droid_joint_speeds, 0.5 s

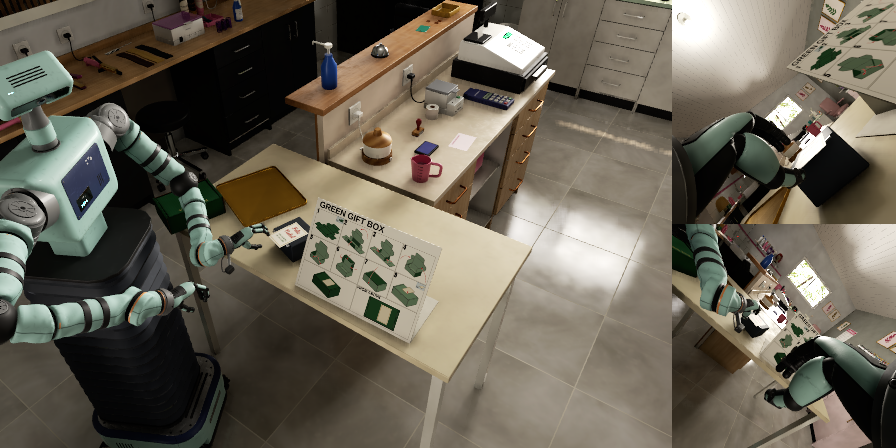R joints 59 84 -87 122 80 -4 -3, 399 -199 1065, 19 28 -94, 54 77 34, 26, tips 12 20 104, 17 58 106, 3 59 105. L joints 33 16 -66 79 7 -138 156, 480 168 964, 53 53 -66, -47 -47 -75, 36, tips 13 -15 104, 17 -63 105, 4 -63 105. Torso joints 410. Base. Camera 900 -1048 2113, -11 75 -65, 99 12 -2

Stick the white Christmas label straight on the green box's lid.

[0.01, 0.00, -0.01, 0.00, 0.01, 0.00, 0.00, 0.67, 0.000, 0.000, 0.000, 0.000, 0.000, 0.000, 0.000, 0.000, 0.000, 0.06, -0.08, -0.04, -0.59, -0.42, 0.40, 0.06, 0.55, 0.000, 0.000, 0.000, 0.000, 0.000, 0.000, 0.000, 0.000, 0.000, -0.001, 0.000, 0.000, 0.000]
